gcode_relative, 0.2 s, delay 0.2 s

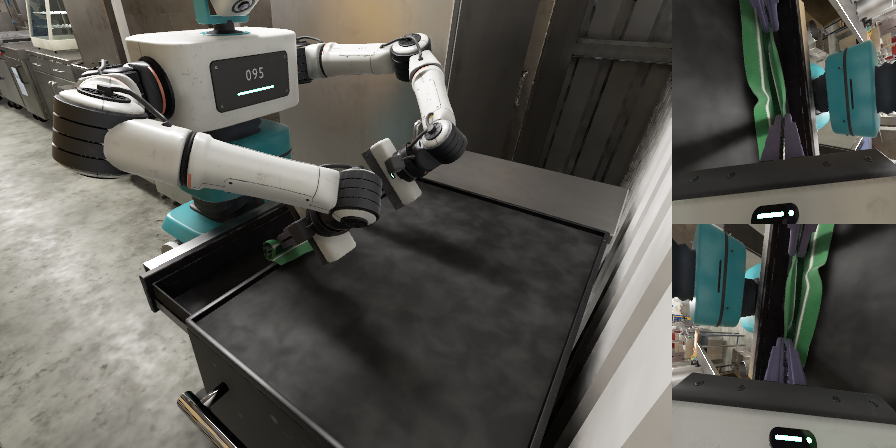R 355 -140 992, -73 20 -65, 67 -1 -75, 3. L 355 27 991, -73 -19 -66, -67 0 74, 4. Base. Camera 780 -538 1382, -52 67 -53, 79 61 0

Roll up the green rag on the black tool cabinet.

T1 G91 G1 X9.6 Y-0.1 Z3.1 A0.2 B0.9 C0.0 S0.0
T2 G91 G1 X10.3 Y0.0 Z3.0 A-0.1 B0.7 C-0.2 S0.0
